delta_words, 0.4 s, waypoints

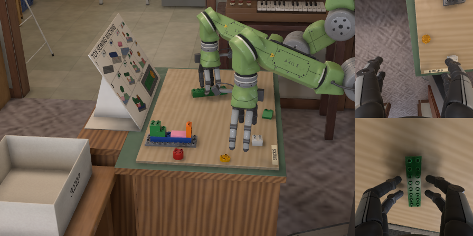R 98 853 1801, 0 100 0, 19 0 -98, 50, tips 18 -33 147, 18 33 146, -18 32 146, -18 -32 146. L 166 756 1302, 0 100 0, 26 0 96, 126, tips 18 74 147, 18 -74 147, -18 -74 147, -18 74 147. Base. Camera 891, -1 48 88, 100 2 0

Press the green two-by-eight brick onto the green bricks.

R down 5 tipaway 0 close 3t501503499i500497500m500498500r500502500 L right 0 tipaway 0 B500500500
